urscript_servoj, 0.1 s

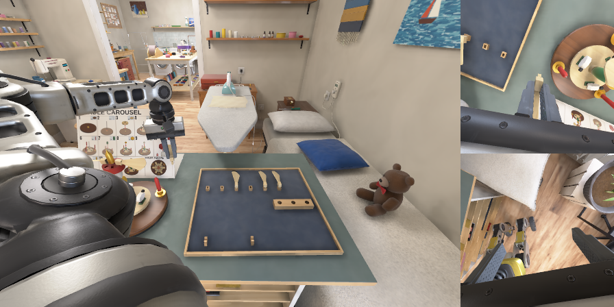R joints 161 65 -120 108 128 -115 44, 300 -320 455, 0 0 -100, 0 -100 0, 110. L joints 65 106 -72 95 97 -85 53, 269 581 197, -1 -2 -100, -89 45 0, 11. Torso joints 417. Base. Head 50 34. Camera 97 68 539, 53 63 -56, 77 -64 0
servoj([2.8075, 1.1398, -2.0955, 1.8886, 2.2322, -2.0115, 0.7661]) # right
rq_move(0) # right
servoj([1.1402, 1.8575, -1.2495, 1.6607, 1.6994, -1.4800, 0.9231]) # left
rq_move(229) # left
set_torso([0.417])
set_base([0.000, 0.000, 0.0000])
set_head([0.8712, 0.5926])

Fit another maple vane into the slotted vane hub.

servoj([2.8080, 1.1384, -2.0949, 1.8863, 2.2333, -2.0126, 0.7659]) # right
servoj([1.1437, 1.9755, -1.2010, 1.6575, 1.7498, -1.5442, 0.8694]) # left
rq_move(254) # left
set_torso([0.416])
set_base([0.000, 0.000, 0.0004])
